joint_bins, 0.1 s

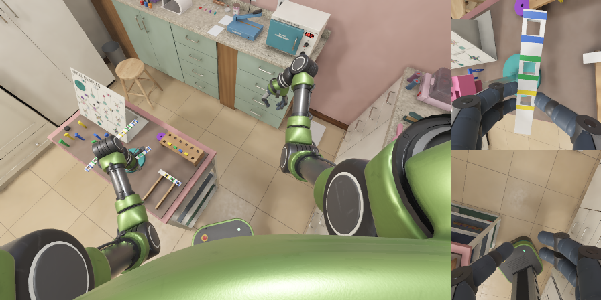R joints 21 28 81 39 -103 102, 616 -364 308, 0 -4 -100, -38 -92 4, 30, tips 0 -24 145, 12 23 147, -12 23 147. L joints 15 4 97 6 -108 15, 529 336 201, 48 20 -86, -73 -45 -51, 16, tips 0 17 144, 12 -16 146, -12 -16 146. Torso joints 836. Base. Camera 95 -14 1020, 43 -10 -90, -22 -98 0

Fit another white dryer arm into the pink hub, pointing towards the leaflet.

128 128 128 128 128 128 61 128 128 128 128 128 128 128 128 128 130 131 129 133 127 141 2 128 128 128 128 128 128 128 128 128 128 128 128 128
